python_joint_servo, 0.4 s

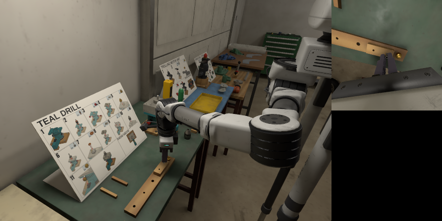R joints -92 94 104 123 94 77 -63, 580 214 57, 0 0 -100, 53 -85 0, 8. Torso joints 669. Base. Camera 302 756 593, 41 -78 -47, -87 -49 5
arm.servo_j([-1.607, 1.642, 1.807, 2.141, 1.640, 1.337, -1.096])
arm.gripper.move(0.008)
torso.move(0.669)
base.move(0.000, 0.000, 0.000)

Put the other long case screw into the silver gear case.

arm.servo_j([-1.616, 1.684, 1.741, 2.154, 1.571, 1.369, -1.089])
arm.gripper.move(0.000)
